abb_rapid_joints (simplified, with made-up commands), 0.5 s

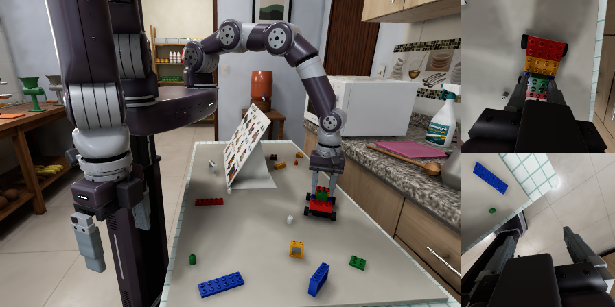R joints 57 33 21 127 -15 -1 -43, 207 -414 985, 0 0 -100, 0 -100 0, 94. L joints -13 67 16 66 0 30 104, 527 79 890, 0 0 -100, 100 1 0, 40. Torso joints 860. Base. Camera 490 -665 1262, -32 88 -34, 94 35 1
T_ROB_R: MoveAbsJ [57.3,32.8,21.5,126.6,-14.6,-1.1,-42.7], v10, fine, tool0;
T_ROB_R: g_MoveTo 94.0;
T_ROB_L: MoveAbsJ [-13.2,67.3,15.5,66.4,-0.1,30.5,103.7], v10, fine, tool0;
T_ROB_L: g_MoveTo 39.6;
Set_torso [859.6];
Set_base [0.0,0.0,0.0];

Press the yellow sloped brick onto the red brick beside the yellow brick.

T_ROB_R: MoveAbsJ [57.3,33.0,21.3,126.6,-14.6,-1.1,-42.7], v10, fine, tool0;
T_ROB_L: MoveAbsJ [-1.4,56.5,20.4,77.6,0.1,25.1,89.3], v300, fine, tool0;
T_ROB_L: g_MoveTo 45.6;
Set_base [0.1,0.0,0.0];
